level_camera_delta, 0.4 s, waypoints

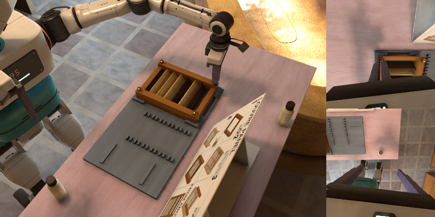R -407 690 462, 0 100 0, -64 0 -77, 128. L 168 937 858, 2 100 0, -37 1 -93, 6. Base. Camera 1023, -3 79 61, 100 3 0

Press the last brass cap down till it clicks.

R502501500500500500500 L500502500500500500509 B500500500
